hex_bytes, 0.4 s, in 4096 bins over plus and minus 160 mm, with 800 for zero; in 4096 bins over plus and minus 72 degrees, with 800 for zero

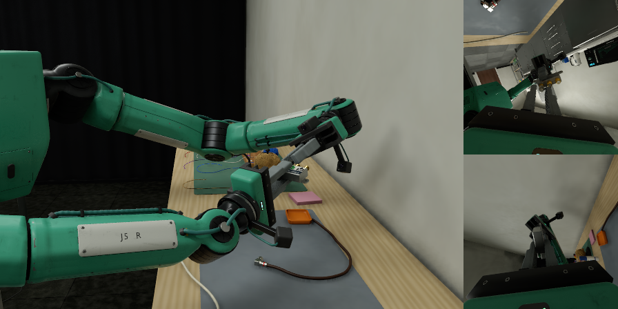R 98 228 730, 63 -26 73, 17 97 20, 16. L 117 215 770, -63 25 -73, 56 -50 -66, 19. Camera 441, 0 26 97, 100 0 0

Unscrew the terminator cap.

800800800800800800FFF8007FC8068007FEC79FFF
